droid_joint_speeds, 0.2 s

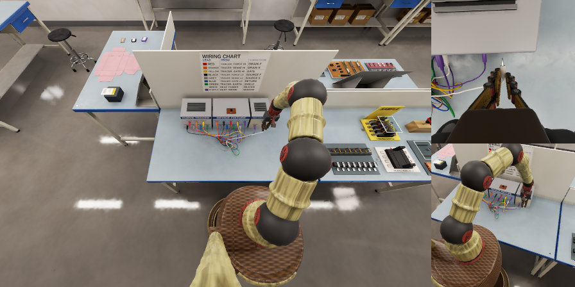R joints 16 43 36 67 1 31 -18, 665 -182 104, 4 0 -100, 1 -100 0, 11. Torso joints 415. Base. Head 0 63. Camera 44 189 1086, 45 0 -90, 0 -100 0

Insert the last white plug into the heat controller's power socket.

[-0.02, 0.06, -0.05, -0.08, 0.00, 0.07, 0.02, 1.00, 0.000, 0.000, 0.000, 0.00, 0.00, 0.00]
